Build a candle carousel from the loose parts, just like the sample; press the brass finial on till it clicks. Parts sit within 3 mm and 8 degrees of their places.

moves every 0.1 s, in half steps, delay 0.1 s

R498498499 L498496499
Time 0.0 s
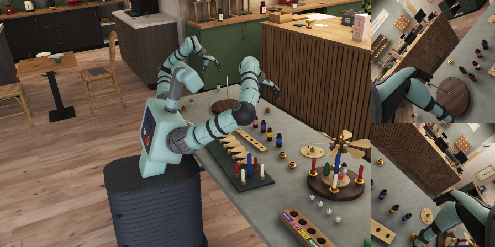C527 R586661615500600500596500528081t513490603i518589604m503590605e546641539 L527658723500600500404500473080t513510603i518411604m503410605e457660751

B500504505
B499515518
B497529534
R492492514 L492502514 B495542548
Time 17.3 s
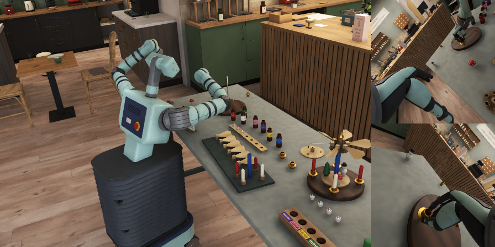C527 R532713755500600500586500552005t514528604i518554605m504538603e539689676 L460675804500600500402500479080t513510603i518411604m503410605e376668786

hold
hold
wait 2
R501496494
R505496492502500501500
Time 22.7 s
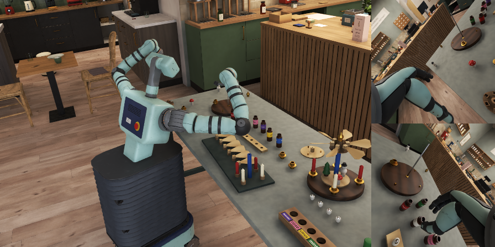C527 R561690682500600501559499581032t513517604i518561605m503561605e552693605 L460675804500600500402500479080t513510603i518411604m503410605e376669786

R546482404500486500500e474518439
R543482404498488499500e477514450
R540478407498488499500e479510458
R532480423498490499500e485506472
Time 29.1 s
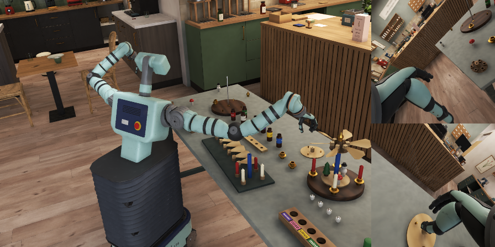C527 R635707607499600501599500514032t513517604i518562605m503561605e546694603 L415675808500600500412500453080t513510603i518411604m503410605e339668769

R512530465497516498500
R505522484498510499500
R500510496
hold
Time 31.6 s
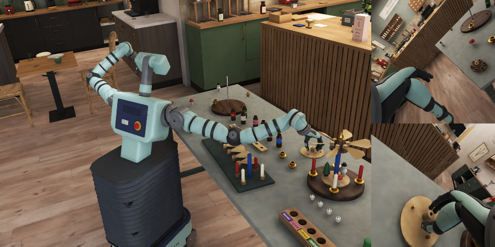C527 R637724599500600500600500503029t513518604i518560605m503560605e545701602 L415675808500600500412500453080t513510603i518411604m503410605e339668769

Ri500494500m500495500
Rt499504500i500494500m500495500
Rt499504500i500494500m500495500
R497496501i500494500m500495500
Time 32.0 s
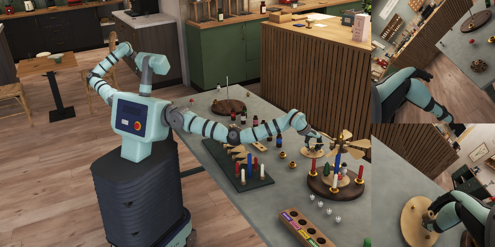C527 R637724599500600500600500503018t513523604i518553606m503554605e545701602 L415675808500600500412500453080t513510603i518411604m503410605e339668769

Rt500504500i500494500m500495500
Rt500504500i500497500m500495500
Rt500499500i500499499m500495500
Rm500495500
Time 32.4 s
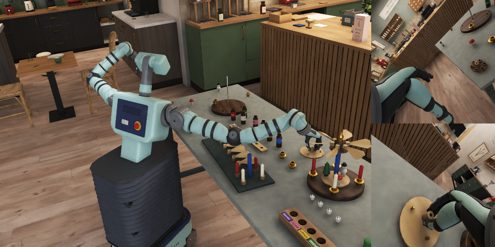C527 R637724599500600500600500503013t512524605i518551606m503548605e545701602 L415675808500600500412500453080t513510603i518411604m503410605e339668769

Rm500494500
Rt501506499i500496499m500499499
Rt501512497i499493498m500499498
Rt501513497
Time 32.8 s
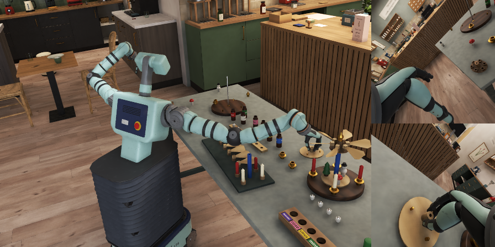C527 R637724599500600500600500503011t513524604i518549605m503545605e545701602 L415675808500600500412500453080t513510603i518411604m503410605e339668769

Rt501512497i499492498m500498499
Rt501512497i499491497m500497499
hold
hold
R498482499i500491497
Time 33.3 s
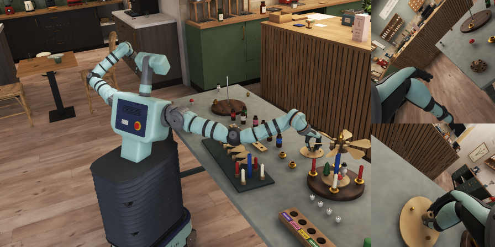C527 R637724599500600500600500503009t512525604i517549605m503545605e545701602 L415675808500600500412500453080t513510603i518411604m503410605e339668769

R494466501500496500500
R484448511500490500500
R471430520500484500500
R457424527500478500500
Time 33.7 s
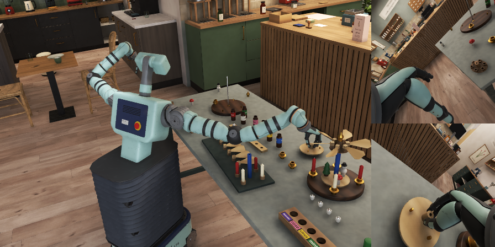C527 R636716600500600500600500508009t512526604i518549606m503545605e544698601 L415675808500600500412500453080t513510603i518411604m503410605e339668769

R446424537500476500500t502514496i499489496
R439428544502476501500t503515495i499488495m501497498
R435432547502474501500t503516495m501496498
R434438548502474501500
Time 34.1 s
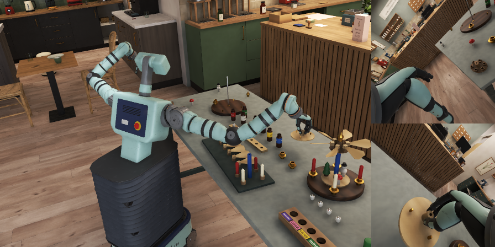C527 R622699610501600500596499528009t512526604i518549605m504545605e542698597 L415675808500600500412500453080t513510603i518411604m503410605e339668769

R430442551502476501500
R428446551501476503500
R427450553501474503500
R424456557501474503500
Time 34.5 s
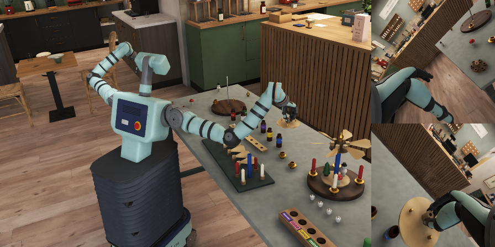C527 R609689620501600500590499543009t512526604i518549605m504545605e539696593 L415675808500600500412500453080t513510603i518411604m503410605e339668769

R422464557502474501500
R419472558502474501500
R419480558501476503500e490490486
R421492559501476503500e492496490
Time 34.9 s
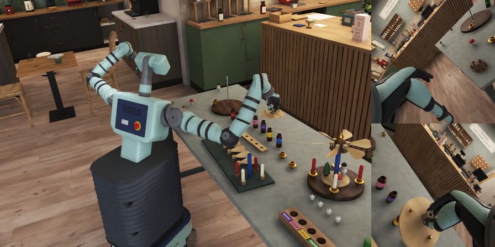C527 R592682632501600499580499560009t512526604i518549605m504545605e536694589 L415675808500600500412500453080t513510603i518411604m503410605e339668769

R422502557502474504500e494504494
R435512547502478504500
R454514532502484501500t503516495m500497499
R473510516
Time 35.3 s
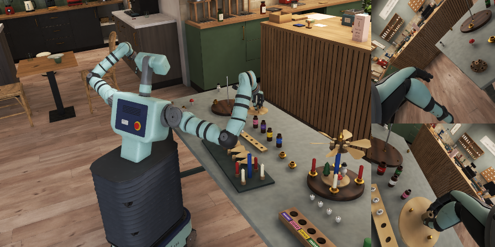C527 R576684644501600500568500573009t512526604i518549605m504545605e535696587 L415675809500600500412500453080t513510603i518411604m503410605e339668769

hold
Rt503513496i499489496m500498499
Rt503511497i499491497m500499500
hold
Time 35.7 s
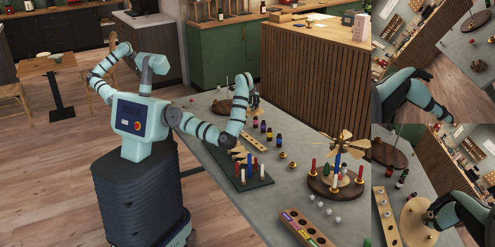C527 R575685645500600500568500573009t512526604i518549605m504545605e534696587 L415675808500600500412500453080t513510603i518411604m503410605e339668769

Rm500499499
R499496497i499490496m500498499
hold
hold
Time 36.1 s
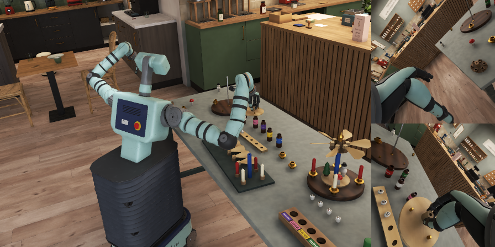C527 R575685645500600500568500574009t512526604i518549605m503546605e534696587 L415675808500600500412500453080t513510603i518411604m503410605e339668769

hold
R498494499 L497494498
R497484498e493476489 L495484497e495476490
R496474495e483456478 L494474494501500498500e490452482
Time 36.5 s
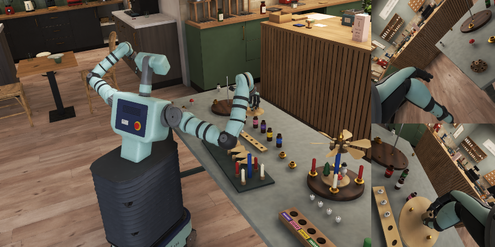C527 R575684645500600500568500574009t512526604i519549605m503545605e534694586 L415674809500600500412500453080t513510603i518411604m503410605e338666768

R494464494503500499500e482444477 L495464490e485418467
R494456494e483436478 L494458491e484372443
R498450496e487430483 L490450496e493358436
R499444497e491424485 L494442499e504374448
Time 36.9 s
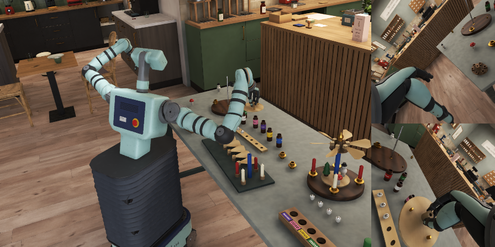C527 R574674644500600501568499573009t512526604i519549605m503545605e530680581 L414663807500600500412500453080t513510603i518411604m503410605e336642758

R500448500e491430487 L498450499501500498500e510400466
R499452502e493438489 L499454502e510418476
R497456501e492446490 L497460501e509428482
R498458499e492448490 L498460499e510432485
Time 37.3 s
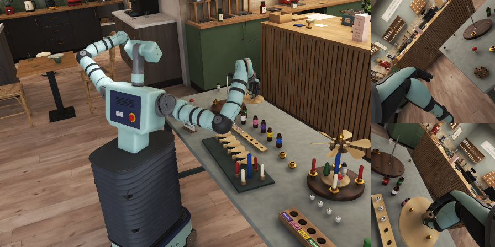C527 R575665644500600501568499573009t512526604i519549605m503545605e528666578 L414654808501600500411501453080t513510603i518411604m503410605e338622751

R498456499e494444491 L497456498e508436486
R498458499e494446491 L497460498e509440489
R498458499e494448491 L498460499e511442490
R498458499e495448492 L498460499e511444490
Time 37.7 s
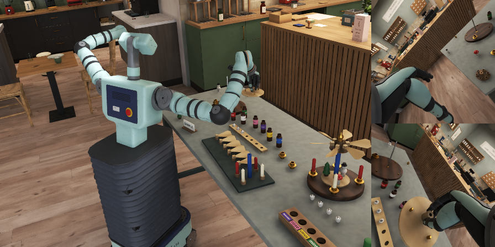C527 R575656644500600501568499573009t512526604i519549605m503545605e527653576 L414645807501600501412501453080t513510603i518411604m503410605e339608748

R497460501e495452492 L498462499e509448494
R497460501e495450492 L498460499e509448494
R498456499e494446494 L498458499e510448495
R498456499e496446495 L497458501e510452495
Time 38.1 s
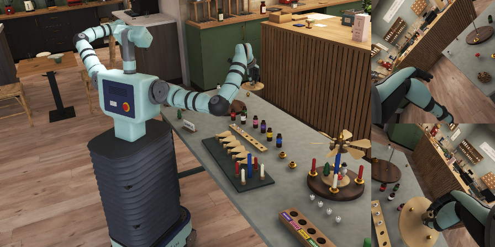C527 R575647644500600501568499573009t512526604i519549605m503545605e526642575 L414637808501600501412501453080t513510603i518411604m503410605e341597747

R498460499e496452495 L498462499500500500500e509456496
R498464499e496454495 L498464499e507458497
R497460501e498450496 L500462500e508456498
R498458499e498448496 L499460502e508456498
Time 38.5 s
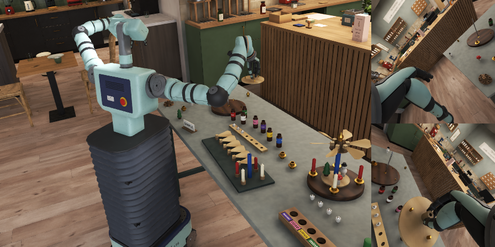C527 R575639644500600501568499574009t512526604i519549605m503545605e525631573 L414629808500600500411501454080t513510603i518411604m503410605e343587746

R498458499e498448496 L497460501500500500500e507458497
R497458501e498450499 L497460501e507460497
R499462502e498454499 L498464499e506462499
R500468500498500499500e499458497 L498470499e504464500
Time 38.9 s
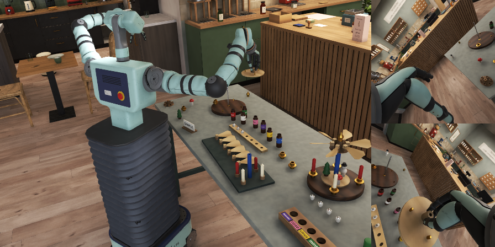C527 R575630645500600501568499574009t512526604i519549605m503545605e524620573 L415620808500600500411500454080t513510603i518411604m503410605e344578745

R498476499t503511497i498489496m500499500e498464496 L500478500500500500500e503470502
R498488499500500500500 Le502486504
L497496501500500500500
hold
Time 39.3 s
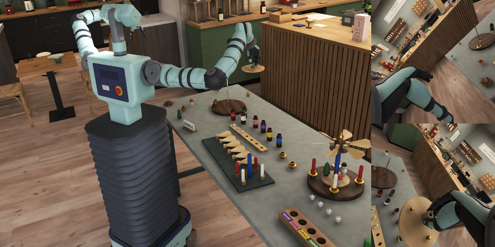C527 R575627644500600500568500574009t513526605i517550605m503545606e524615572 L415617808500600500411500453080t513510603i518411604m503410605e345574745

hold
hold
hold
Re507514507
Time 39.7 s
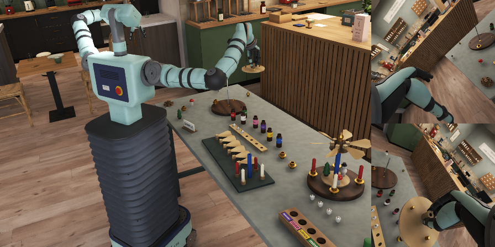C527 R575627645500600500568500574010t513526605i517550605m503545606e524616572 L415617809500600500411500454080t513510603i518411604m503410605e345574745

Re515538514
Rt501511497i500489496e524552529
Re526562538
Re535586557
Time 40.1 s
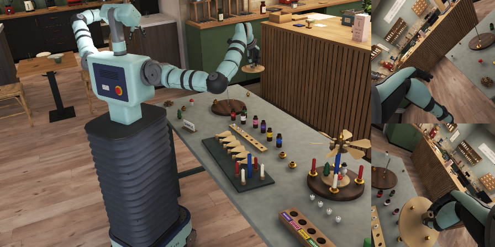C527 R575627644500600500568500573010t513526605i517550605m503545606e527626577 L415617808500600500411500454080t513510603i518411604m503410605e345574745

Rt501512496e529572559
Rt501514496i499488495m500499499e523554554
Rt502515495i499487495m500498499e523548562
Rt502513496i500488495e520542562
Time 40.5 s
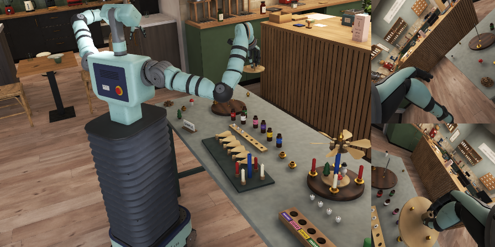C527 R575627645500600501568499574009t512526604i517549605m503546605e533640590 L415617809500600500411500453080t513510603i518411604m503410605e344574745

Rt502515495i500487495e515534559
Re510520544
hold
Rt503510497i499490496m500499499
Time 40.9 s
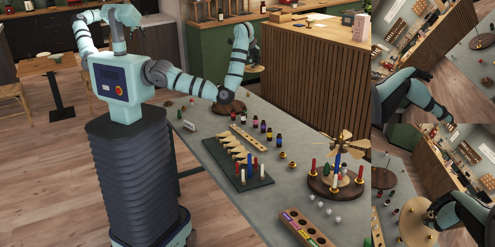C527 R575627645500600501568499574009t511526604i518549605m503546605e535645599 L415617809500600500411500453080t513510603i518411604m503410605e344574745

R497496498
Rt504510497
R497498501
R493504519499506502500
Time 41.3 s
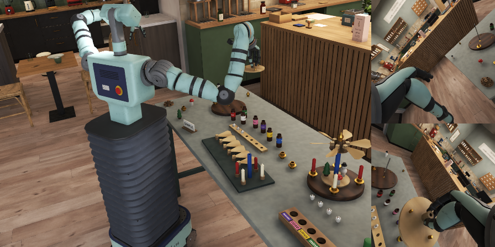C527 R575627645500600500568499573009t512526604i519549605m503546605e535645599 L415617808500600500411500453080t513510603i518411604m503410605e344574745

R487512544499516502500e501496498
R481520568500524500500t503512497i498489496e501488491
R477526585501530498500t503514496e507478500
R475528593501532498500t503515496i498487495m501498500e514476516
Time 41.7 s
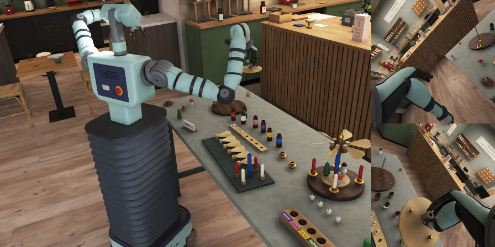C527 R572631656500600499577501563009t512526604i518549605m503546605e536642598 L415617808500600500411500453080t513510603i518411604m503410605e344574745

R471530595503534499500t503516495e518476535
R473528596503534499500i500486494e522476552
R473528596503532499500m500498499e522474566
R473528596503532499500e520476577
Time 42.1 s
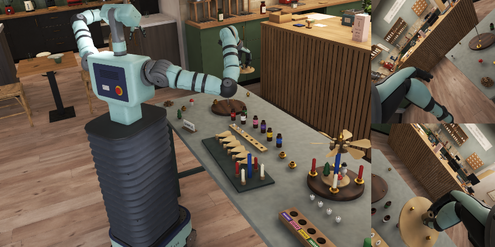C527 R567639677500600499591500542009t512526604i518549605m504546606e540636609 L415617809500600500411500453080t513510603i518411604m503410605e344574745

R473528596503534499500e518478589
R471528595502534501500e513474593
R471528595502534501500e507466599
R473528596503534499500e501460597
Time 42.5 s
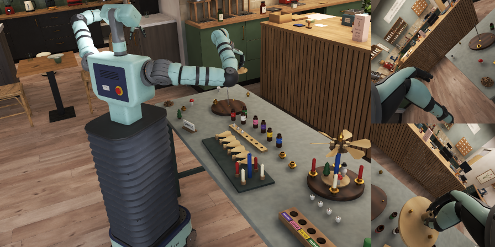C527 R561646699499600499598501517008t511526604i519549605m503545605e543629628 L415617809500600500411500453080t513510603i518411604m503410605e344574745

R473530596501532498500t505515495e493456602
R476532596501532498500e483458607
R479532593503534499500e470476611
R482534593503534499500
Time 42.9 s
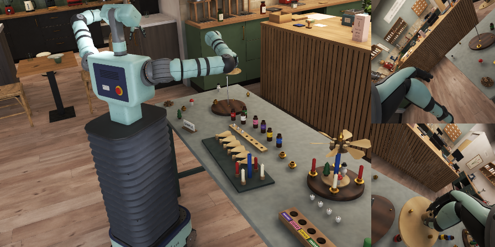C527 R555655723500600499599500488008t512526604i519549605m503545605e539621651 L415617809500600500411500453080t513510603i518411604m503410605e344574745

R483538591503532499500
R485538580503530499500
R490534565501526498500
R495526546501518498500
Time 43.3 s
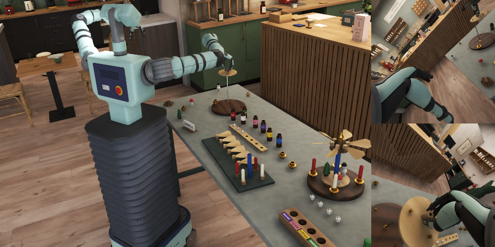C527 R552663739499600499595501468008t512526604i519549605m503545605e526623674 L415617809500600500411500453080t513510603i518411604m503410605e344574745

R496516528503512499500
R498508511
hold
R500498496t505510497i498490496m500500499
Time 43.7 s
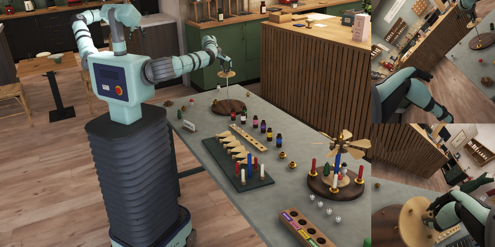C527 R552666745499600500592500461008t512526604i519549605m503545605e520624679 L414617809500600500411500453080t513510603i518411604m503410605e344574745

hold
hold
Rt503511497m500500501
Rt501507498i499493498m500501501
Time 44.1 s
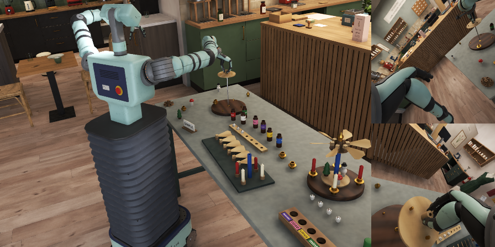C527 R552667745500600500592500461010t514525604i518549605m503546605e520624679 L415617809500600500411500454080t513510603i518411604m503410605e344574745

Rm500499499
hold
R500496493
hold
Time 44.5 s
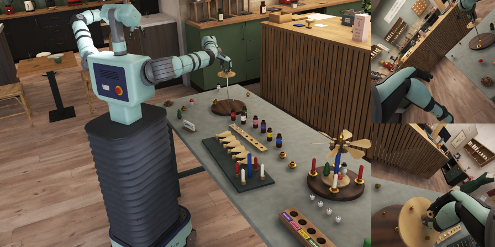C527 R552667745500600500592500461010t514525604i518550606m503545604e521624679 L414617809500600500411500453080t513510603i518411604m503410605e344574745

hold
hold
Rt501507498
Rm500500501
Rt500507498
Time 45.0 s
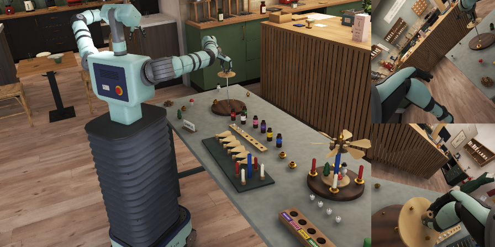C527 R552667745500600500592500461010t514525604i518549606m503545604e521624679 L414617809500600500411500453080t513510603i518411604m503410605e344574745

R500496496
hold
hold
R499498494500502500500
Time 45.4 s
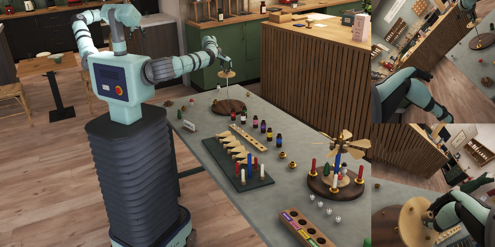C527 R552666745500600500592500461010t513525604i518549606m503546605e521624679 L414617809500600500411500454080t513510603i518411604m503410605e344574745

R500500493496510495500
R503504492494518491500
R501506494495514492500t501509498i499492497m500498499
R499506494t501507498i499493497m500499499
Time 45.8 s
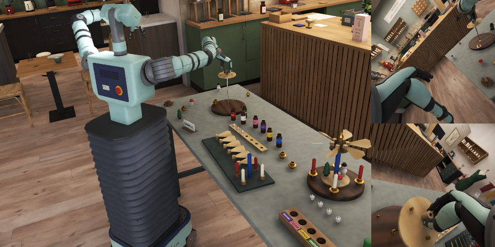C527 R552668744504600497588495453010t513525604i518549606m503546605e517624683 L414617809500600500411500453080t513510603i518411604m503410605e344574745

R499508494t501508498
R501508494t502510498i500492497m500499499
R500508496t502512497i500491497
R499508494
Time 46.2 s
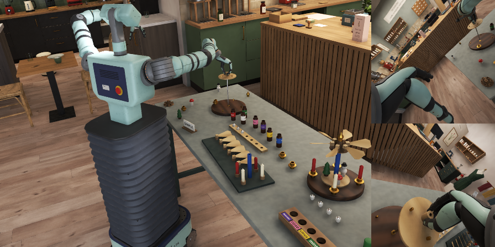C527 R552670744504600497588495453010t512525604i518549605m503545604e516626683 L415617809500600500411500454080t513510603i518411604m503410605e344574745

R499508494
R500508496
R500508496
R499508494
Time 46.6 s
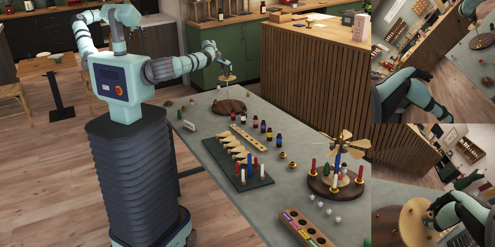C527 R552673744504600497588495453009t512525604i518549605m503545604e516627683 L414617809500600500411500453080t513510603i518411604m503410605e344574745

hold
hold
hold
R499502494508500495500
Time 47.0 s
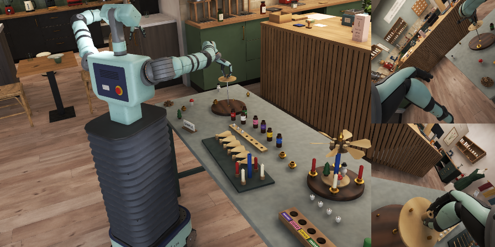C527 R552674744504600497588495453009t512525604i518549605m503545604e516627683 L415617809500600500411500454080t513510603i518411604m503410605e344574745

R497508493517500492500
R498512492524500489500
R499518490527498486500t502512497i499489496m500498500
R494522494529496483500t503514496i499488495m500498499e524548458
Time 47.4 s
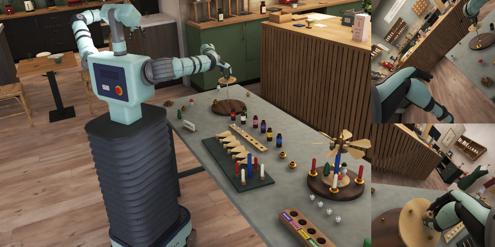C527 R552677744513598513588495453009t512525604i518549605m503545604e524631674 L415617809500600500411500454080t513510603i518411604m503410605e344574745

R493522496531496484500t503512497i499489496e499602460
R498522492531500484500t503513496i498487495e488608459
R501528491529502483500t503514496i498485494m501496498e490578463
R500546493519500488500i498486494e485558474
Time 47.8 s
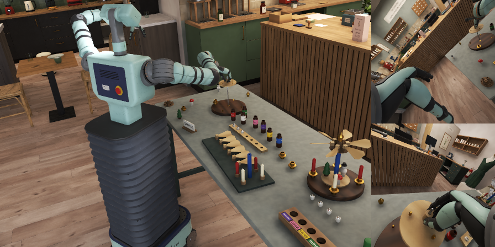C527 R552682744524590535588495453009t512526604i518549606m503546604e524650665 L415617809500600500411500453080t513510603i518411604m503410605e344574745

R500566496508500495500t503515495m501497499e476552490
R501578498t502513496i499488495m500498500e469548497
R499582497t502512497i500490496e467544500
R500582496t502511497e466540502
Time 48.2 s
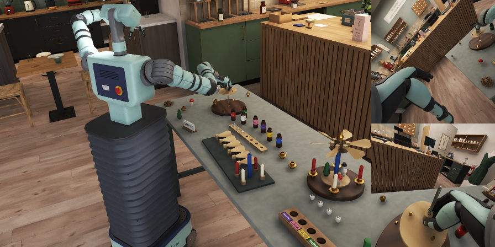C527 R552699744525589538588495452010t512525605i517549605m503546605e518661664 L415617809500600500411500453080t513510603i518411604m503410605e344574745

R500578496e464534505
R499566497t502513496e467526508
R499552497t502515496i499489496e474518507
R500534496t502514496i499490496e484510507
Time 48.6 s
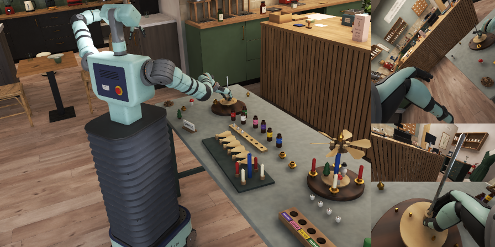C527 R552715744525589538588495452010t512525605i517549605m503546605e511667665 L414617809500600500411500454080t513510603i518411604m503410605e344574745

R499516497t502511497i500490496m500499499
hold
hold
hold
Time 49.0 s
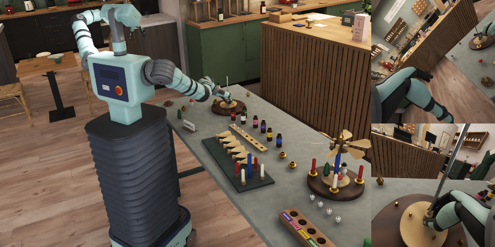C527 R552717744526589538588495452010t512525605i519549605m503546605e510668665 L415617809500600500411500454080t513510603i518411604m503410605e344574745

hold
hold
R501496498
hold
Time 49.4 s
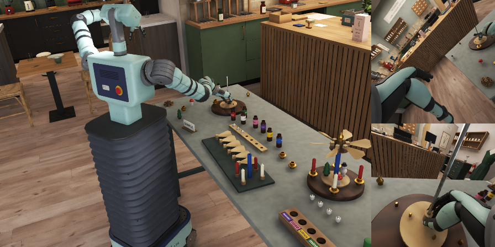C527 R552717744526589538588495452010t512525605i519549605m503546605e510668665 L414617809500600500411500453080t513510603i518411604m503410605e344574745

hold
R500496500500514500500
R498496499500526500500
R497496498501518498500t503512497
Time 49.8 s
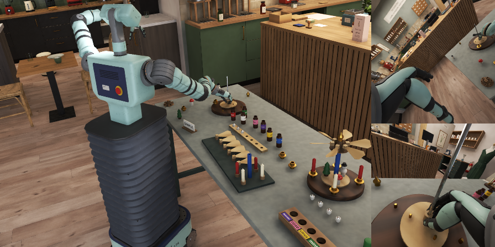C527 R552717744529589536583495444010t511525605i519548605m503546605e507666669 L414617809500600500411500453080t513510603i518411604m503410605e344574745

R498498499t503514496i498489496m501498500
R499502497500502500500t504515495i498488495m501497499
R499504497t504516495i499487495
R501504498t503513496i500489495
